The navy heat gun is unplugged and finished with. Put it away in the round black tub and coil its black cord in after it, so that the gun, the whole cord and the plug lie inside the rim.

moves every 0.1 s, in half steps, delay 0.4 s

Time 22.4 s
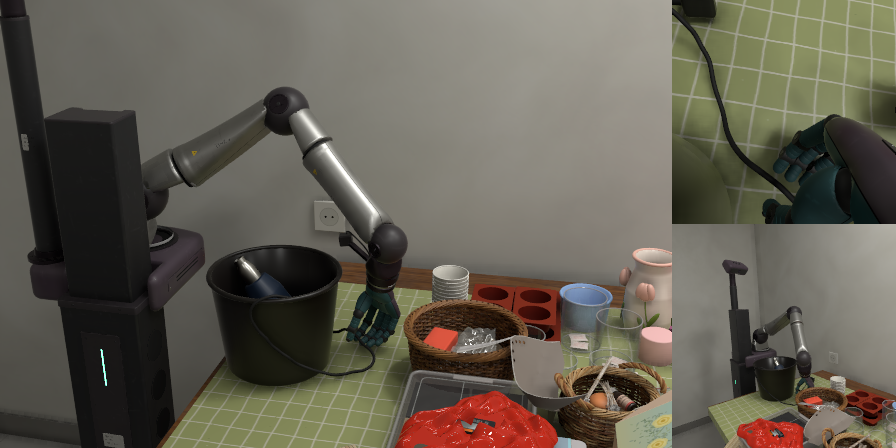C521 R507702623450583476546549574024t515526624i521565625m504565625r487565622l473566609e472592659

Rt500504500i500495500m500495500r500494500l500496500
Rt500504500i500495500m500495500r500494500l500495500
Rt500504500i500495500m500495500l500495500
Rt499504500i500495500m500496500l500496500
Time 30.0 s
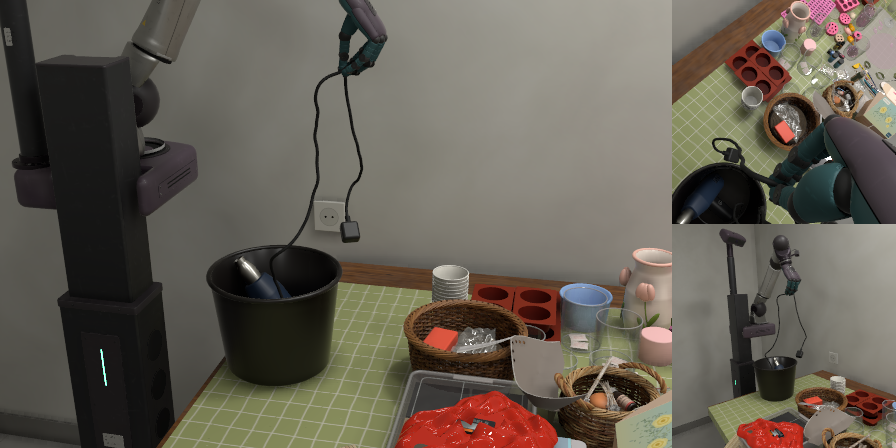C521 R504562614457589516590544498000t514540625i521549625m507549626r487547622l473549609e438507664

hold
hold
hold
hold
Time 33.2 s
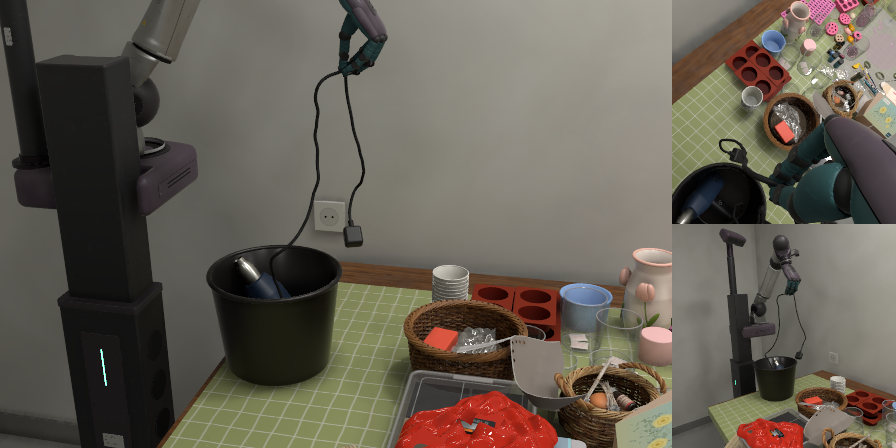C521 R504561614457589516590544498000t514540625i521549625m507549626r487547622l473549609e438507664

hold
hold
hold
hold
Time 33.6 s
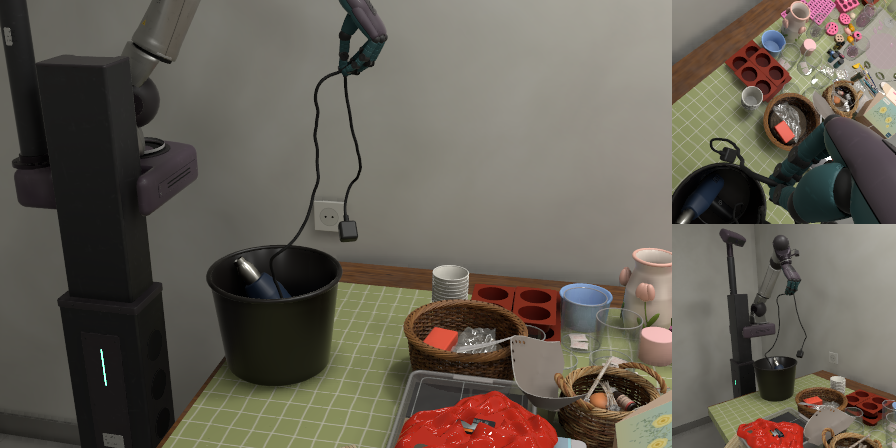C521 R504561614457589516590544498000t514540625i521549625m507549626r487547622l473549609e438507664

hold
hold
hold
hold
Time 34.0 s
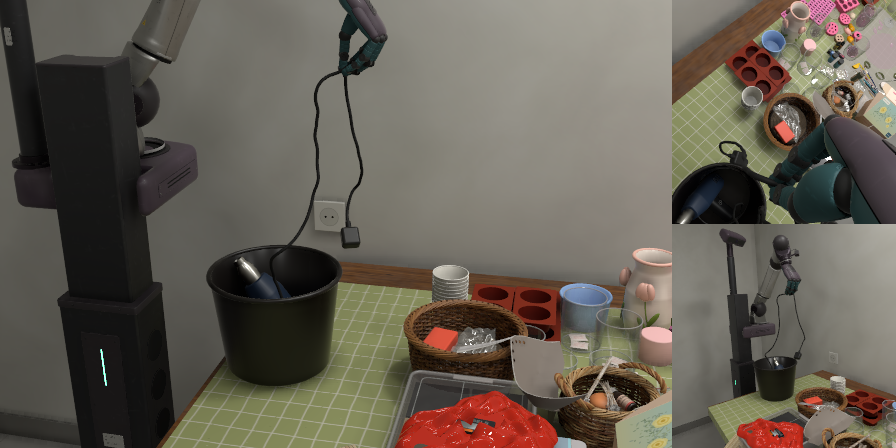C521 R504561614457589516590544498000t514540625i521549625m507549626r487547622l473549609e438507664

hold
hold
hold
hold
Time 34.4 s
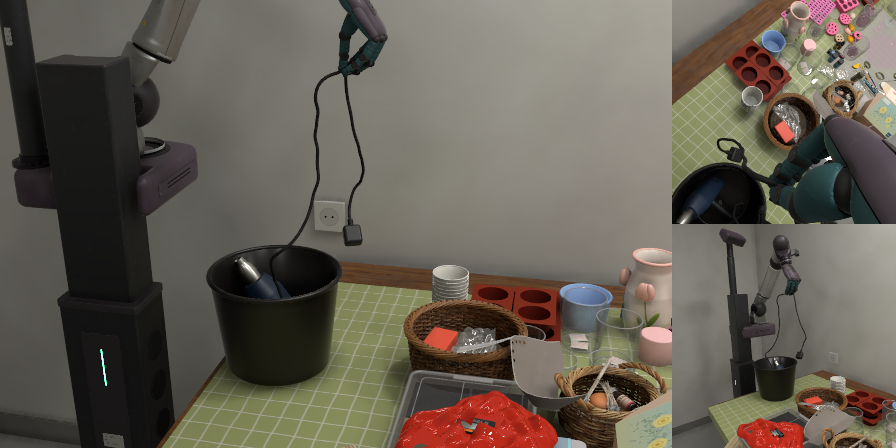C521 R504561614457589516590544498000t514540625i521549625m507549626r487547622l473549609e438507664

hold
hold
hold
hold
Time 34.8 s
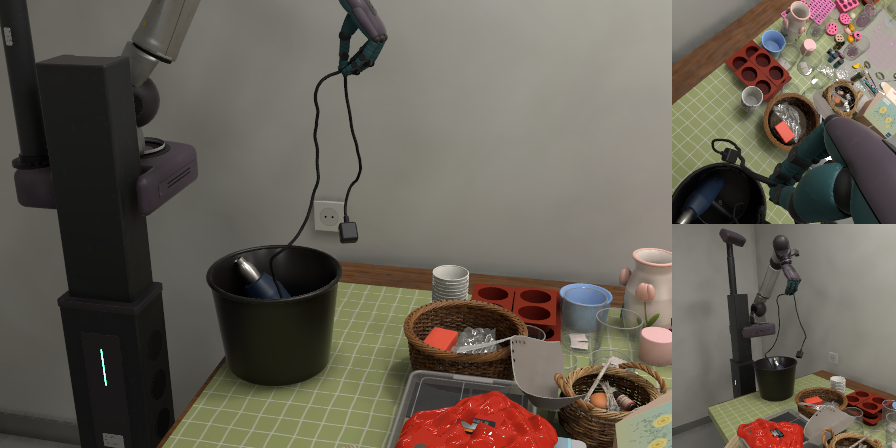C521 R504561614457589516590544498000t514540625i521549625m507549626r487547622l473549609e438507664

hold
hold
hold
hold
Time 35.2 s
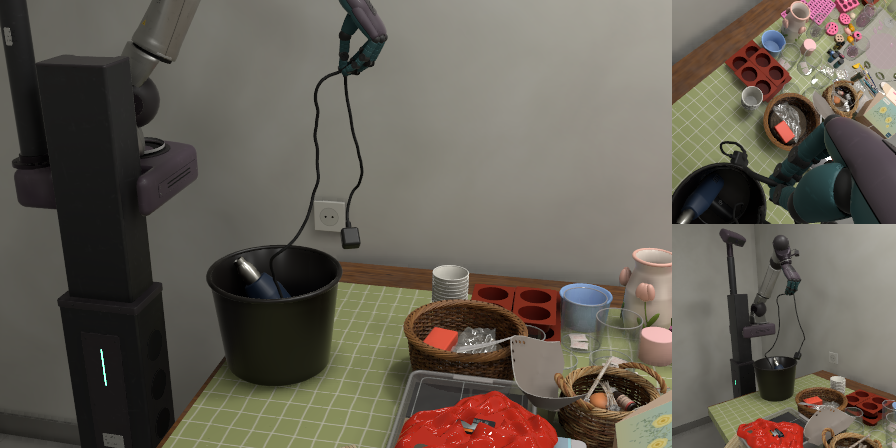C521 R504561614457589516590544498000t514540625i521549625m507549626r487547622l473549609e438507664

hold
hold
hold
hold
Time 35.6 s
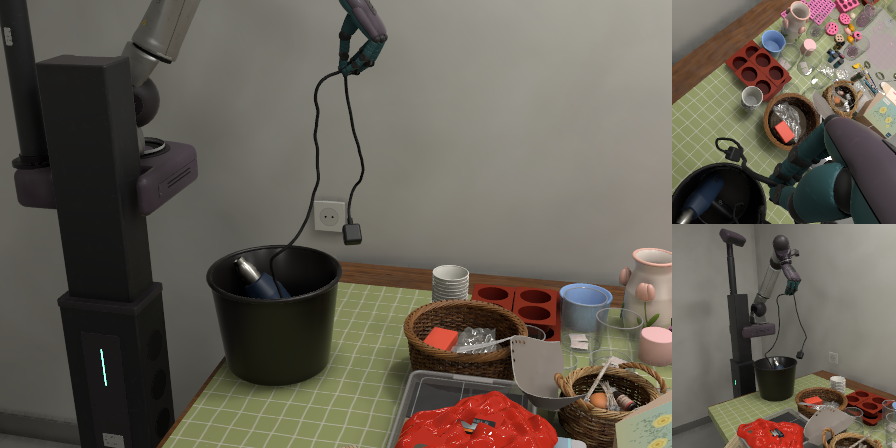C521 R504561614457589516590544498000t514540625i521549625m507549626r487547622l473549609e438507664

hold
hold
hold
hold
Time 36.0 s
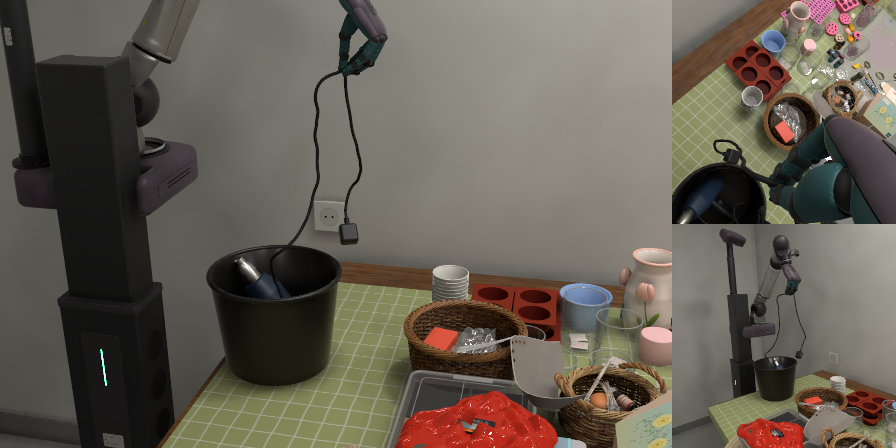C521 R504561614457589516590544498000t514540625i521549625m507549626r487547622l473549609e438507664

hold
hold
hold
hold
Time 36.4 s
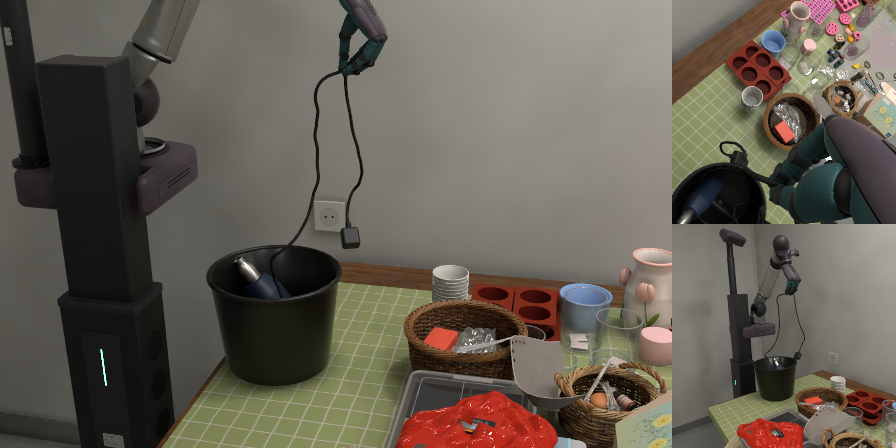C521 R504561614457589516590544498000t514540625i521549625m507549626r487547622l473549609e438507664

hold
hold
hold
hold
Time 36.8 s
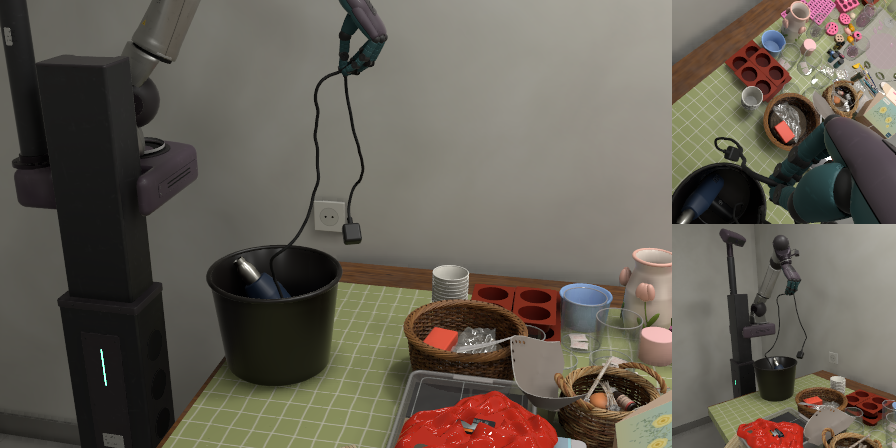C521 R504561614457589516590544498000t514540625i521549625m507549626r487547622l473549609e438507664

hold
hold
hold
hold
